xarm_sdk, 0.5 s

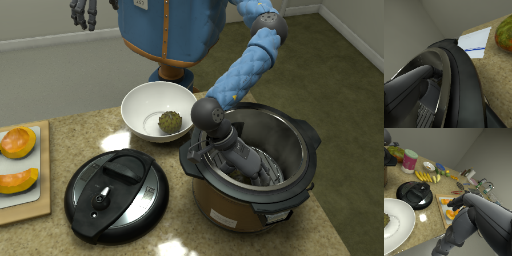R 431 27 372, 0 0 -100, 100 0 0, 96, tips 17 -13 122, 29 106 124, 6 107 125, -18 107 121. L 594 531 148, 0 0 -100, 12 -99 0, 92, tips 17 8 123, 29 -101 125, 6 -101 125, -17 -101 121. Camera 1022 589 824, -60 -27 -76, -47 88 5
right.set_servo_cartesian([431.0, 27.3, 371.7, -179.9, -0.1, 90.1])
right.set_gripper_position(850)
right.move_thumb(16.8, -12.7, 121.9)
right.move_index(29.1, 105.9, 123.5)
right.move_middle(5.6, 107.0, 124.6)
right.move_ring(-18.0, 106.8, 121.1)
left.set_servo_cartesian([594.5, 531.2, 147.7, 179.9, -0.2, 7.2])
left.set_gripper_position(816)
left.move_thumb(16.6, 7.9, 123.4)
left.move_index(28.5, -100.7, 124.9)
left.move_middle(5.6, -100.8, 124.8)
left.move_ring(-17.4, -100.9, 121.1)

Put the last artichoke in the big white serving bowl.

right.set_servo_cartesian([431.0, 27.4, 371.7, -180.0, -0.1, 90.1])
left.set_servo_cartesian([594.6, 531.3, 147.9, 179.9, -0.2, 7.2])
left.set_gripper_position(666)
left.move_thumb(16.8, -1.9, 123.6)
left.move_index(28.1, -92.5, 124.9)
left.move_middle(5.6, -92.0, 124.7)
left.move_ring(-17.0, -91.6, 121.1)
